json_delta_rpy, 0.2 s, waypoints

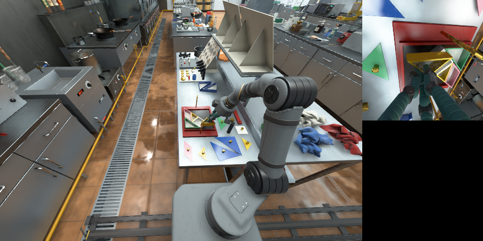R 559 -43 907, 27 30 -91, -73 69 1, 8. Base. Camera 19 166 1511, 66 -2 -75, -3 -100 0

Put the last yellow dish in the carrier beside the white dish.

{"arm": {"position": {"x": -0.5, "y": -0.6, "z": -0.6}, "rotation": {"roll": 0.0, "pitch": 0.3, "yaw": -0.3}, "grip": 0.00}, "base": {"forward": 0.1, "left": 0.0, "turn_left": 0.0}}
